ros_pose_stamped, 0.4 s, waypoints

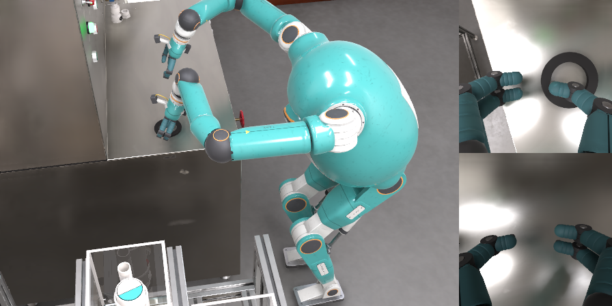R 536 -350 98, 40 -16 -90, -14 -98 12, 46, tips 0 -32 130, 12 31 131, -12 31 131. L 567 -87 35, 37 -9 -93, -30 -95 -3, 32, tips 0 25 130, 12 -24 130, -12 -24 130. Camera 582 1418 1349, -11 -72 -69, -99 16 -1
right_pose: {position: {x: 0.5363, y: -0.3503, z: 0.0982}, orientation: {x: 0.974, y: -0.054, z: 0.207, w: 0.071}}
right_gripper: {position: 0.0460}
right_thumb: {thumb_x: 0.0000, thumb_y: -0.0324, thumb_z: 0.1297}
right_index: {index_x: 0.0115, index_y: 0.0308, index_z: 0.1306}
right_middle: {middle_x: -0.0115, middle_y: 0.0306, middle_z: 0.1308}
left_pose: {position: {x: 0.5669, y: -0.0870, z: 0.0354}, orientation: {x: 0.969, y: -0.151, z: 0.193, w: 0.015}}
left_gripper: {position: 0.0319}
left_thumb: {thumb_x: 0.0000, thumb_y: 0.0254, thumb_z: 0.1297}
left_index: {index_x: 0.0115, index_y: -0.0236, index_z: 0.1305}
left_middle: {middle_x: -0.0115, middle_y: -0.0236, middle_z: 0.1305}

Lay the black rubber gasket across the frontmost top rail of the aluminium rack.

right_pose: {position: {x: 0.5363, y: -0.3502, z: 0.0982}, orientation: {x: 0.974, y: -0.054, z: 0.207, w: 0.071}}
right_gripper: {position: 0.0458}
right_thumb: {thumb_x: 0.0000, thumb_y: -0.0324, thumb_z: 0.1298}
right_index: {index_x: 0.0115, index_y: 0.0313, index_z: 0.1305}
right_middle: {middle_x: -0.0115, middle_y: 0.0307, middle_z: 0.1307}
left_pose: {position: {x: 0.5700, y: -0.0941, z: 0.0265}, orientation: {x: 0.957, y: -0.176, z: 0.230, w: -0.014}}
left_gripper: {position: 0.0320}
left_thumb: {thumb_x: 0.0000, thumb_y: 0.0255, thumb_z: 0.1297}
left_index: {index_x: 0.0115, index_y: -0.0236, index_z: 0.1309}
left_middle: {middle_x: -0.0115, middle_y: -0.0236, middle_z: 0.1309}
